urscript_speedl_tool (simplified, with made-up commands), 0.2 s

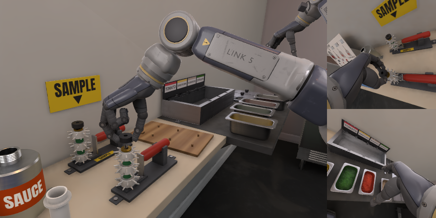R 505 35 921, 0 100 0, -61 0 79, 96, tips 15 -12 123, 21 106 124, 4 106 125, -13 107 122, -28 104 102. L -78 192 414, 0 100 0, 100 0 -9, 22, tips 15 -28 124, 24 -65 125, 6 -65 125, -10 -42 56, -22 -42 51. Base. Camera 1133, 1 30 95, 100 -2 0

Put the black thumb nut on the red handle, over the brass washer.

right: speedl(in_tool([0.000, 0.000, 0.000, 0.00, 0.00, 0.00]), a=5)
right: rq_move(0)
right: set_thumb([0.000, 0.000, 0.000])
right: set_index([0.000, 0.000, 0.000])
right: set_middle([0.000, 0.000, 0.000])
right: set_ring([0.000, 0.000, 0.000])
right: set_little([0.000, 0.000, 0.000])
left: speedl(in_tool([0.002, 0.002, 0.018, 0.00, 0.00, 0.00]), a=5)
left: rq_move(236)
left: set_thumb([0.000, 0.000, 0.000])
left: set_index([0.000, 0.000, 0.000])
left: set_middle([0.000, 0.000, 0.000])
left: set_ring([0.000, 0.000, 0.000])
left: set_little([0.000, 0.000, 0.000])
set_base([0.000, 0.000, 0.00])
